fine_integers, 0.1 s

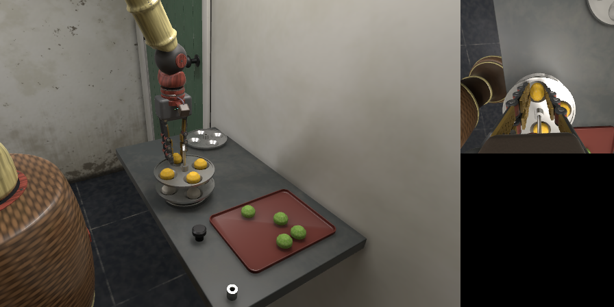R 504 71 877, 0 0 -100, 98 -17 0, 30. Base. Camera 87 -620 1323, 59 64 -49, 75 -66 4
50394,7138,87686,-24050,-20178,62,3024,0,0,0

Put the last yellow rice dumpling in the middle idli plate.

50296,6773,87525,-24050,-20177,71,2828,17,17,1
